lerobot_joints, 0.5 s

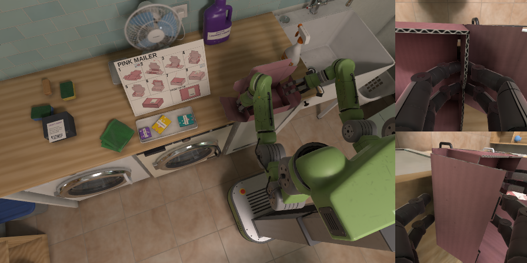R joints 18 -25 82 43 92 -126 -55, 499 -141 970, 15 71 -69, -9 70 71, 86, tips 18 -51 147, 18 51 147, -18 51 147, -18 -51 147. L joints -14 -14 71 52 45 -135 -29, 507 111 930, 8 6 -99, 4 100 7, 0, tips 19 8 145, 18 -6 146, -18 -6 146, -18 8 146. Torso joints 749. Base. Camera 64 549 2021, 34 -14 -93, -34 -94 2
{"right_j1.pos": 17.7, "right_j2.pos": -24.5, "right_j3.pos": 82.3, "right_j4.pos": 42.6, "right_j5.pos": 92.1, "right_j6.pos": -126.1, "right_j7.pos": -55.3, "right_grip.pos": 68, "right_thumb_x.pos": 18.3, "right_thumb_y.pos": -51.2, "right_thumb_z.pos": 146.8, "right_index_x.pos": 18.4, "right_index_y.pos": 51.0, "right_index_z.pos": 147.2, "right_middle_x.pos": -18.4, "right_middle_y.pos": 51.2, "right_middle_z.pos": 146.8, "right_ring_x.pos": -18.4, "right_ring_y.pos": -51.1, "right_ring_z.pos": 146.9, "left_j1.pos": -14.1, "left_j2.pos": -14.2, "left_j3.pos": 71.4, "left_j4.pos": 52.4, "left_j5.pos": 45.4, "left_j6.pos": -134.7, "left_j7.pos": -29.4, "left_grip.pos": 0, "left_thumb_x.pos": 18.9, "left_thumb_y.pos": 8.1, "left_thumb_z.pos": 145.4, "left_index_x.pos": 18.4, "left_index_y.pos": -5.8, "left_index_z.pos": 145.9, "left_middle_x.pos": -18.4, "left_middle_y.pos": -5.6, "left_middle_z.pos": 145.7, "left_ring_x.pos": -18.4, "left_ring_y.pos": 8.3, "left_ring_z.pos": 145.6, "t1.pos": 749.3, "forward.pos": 0.0, "left.pos": 0.0, "turn_left.pos": 0.0}

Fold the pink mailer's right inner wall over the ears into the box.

{"right_j1.pos": 17.3, "right_j2.pos": -24.2, "right_j3.pos": 83.8, "right_j4.pos": 40.9, "right_j5.pos": 97.2, "right_j6.pos": -127.1, "right_j7.pos": -53.7, "right_grip.pos": 75, "right_thumb_x.pos": 18.3, "right_thumb_y.pos": -55.8, "right_thumb_z.pos": 146.8, "right_index_x.pos": 18.4, "right_index_y.pos": 55.5, "right_index_z.pos": 147.3, "right_middle_x.pos": -18.4, "right_middle_y.pos": 55.8, "right_middle_z.pos": 146.9, "right_ring_x.pos": -18.4, "right_ring_y.pos": -55.7, "right_ring_z.pos": 147.0, "left_j1.pos": -14.0, "left_j2.pos": -14.1, "left_j3.pos": 70.7, "left_j4.pos": 52.3, "left_j5.pos": 45.0, "left_j6.pos": -134.2, "left_j7.pos": -29.7, "left_grip.pos": 0, "left_thumb_x.pos": 18.8, "left_thumb_y.pos": -2.2, "left_thumb_z.pos": 140.8, "left_index_x.pos": 16.4, "left_index_y.pos": 5.2, "left_index_z.pos": 140.8, "left_middle_x.pos": -20.4, "left_middle_y.pos": 7.5, "left_middle_z.pos": 139.8, "left_ring_x.pos": -20.4, "left_ring_y.pos": -3.7, "left_ring_z.pos": 140.5, "t1.pos": 748.9, "forward.pos": 0.0, "left.pos": 0.0, "turn_left.pos": 0.0}
